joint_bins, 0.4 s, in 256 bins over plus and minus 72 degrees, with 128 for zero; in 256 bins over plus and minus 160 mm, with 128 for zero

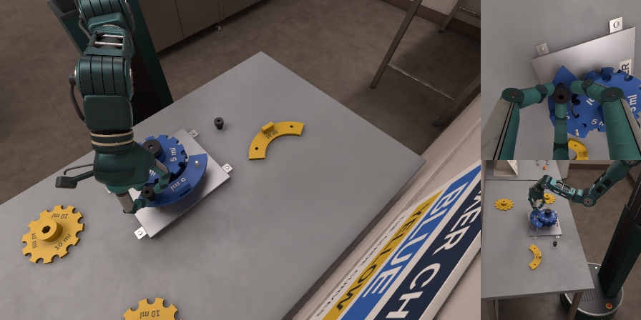R joints 22 20 86 -17 -69 -155, 507 -207 95, 0 0 -100, -68 73 0, 27, tips 0 -20 153, 22 12 152, -18 10 152. Torso joints 825. Base. Camera 811 -195 575, -42 32 -85, 65 76 -3

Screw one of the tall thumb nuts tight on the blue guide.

124 131 123 108 119 161 5 128 149 115 100 112 109 154 113 107 128 128 128 128
